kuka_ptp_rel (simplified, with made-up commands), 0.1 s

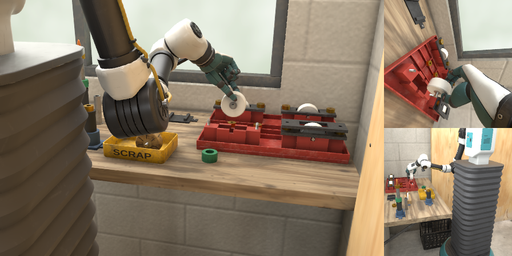R joints 3 13 103 -25 -69 -5, 449 -421 151, -3 -64 -77, 100 -6 1, 23, tips 14 28 124, 24 66 125, 6 66 126, -10 43 56, -22 42 51. Torso joints 447. Base. Camera -547 -434 406, 93 12 -34, 13 -99 1

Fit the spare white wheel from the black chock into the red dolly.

PTP_REL {A1 -0.39, A2 -0.15, A3 -1.44, A4 -0.54, A5 1.61, A6 0.93}
GRIP(7.9)
